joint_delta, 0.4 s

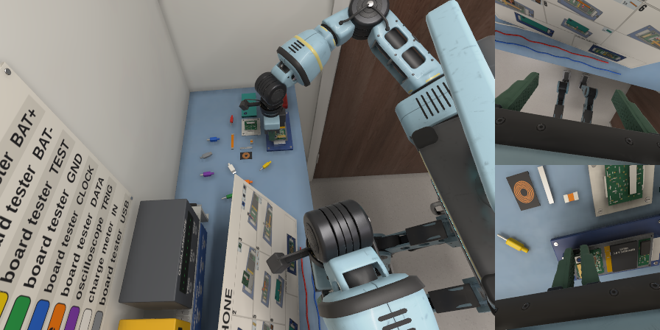R joints -12 126 27 101 113 -65 30, 506 -407 42, 0 0 -100, -4 -100 0, 11. L joints 147 25 -88 99 -66 98 -103, 461 77 217, 0 0 -100, 0 -100 0, 110. Torso joints 327. Base. Camera 555 204 796, 5 -55 -83, -99 5 -9

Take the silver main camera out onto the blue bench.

R515505493499511495495489 L501500501499501501500500 T499
